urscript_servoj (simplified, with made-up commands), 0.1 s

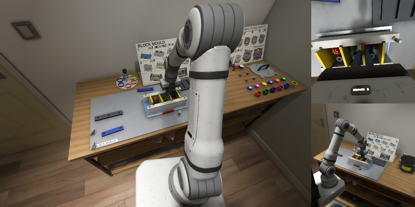R joints 0 25 113 -1 42 -11, 541 2 94, 0 -1 -100, 20 -98 1, 14. Torso joints 452. Base. Camera 0 142 678, 63 -6 -77, -10 -99 0
servoj([-0.0083, 0.4433, 1.9654, -0.0126, 0.7339, -0.1857])
rq_move(224)
set_torso([0.452])
set_base([0.000, 0.000, 0.0000])

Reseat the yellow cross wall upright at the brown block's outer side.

servoj([-0.0083, 0.4292, 1.9614, -0.0124, 0.7514, -0.1861])
rq_move(205)
set_base([0.000, 0.000, 0.0004])
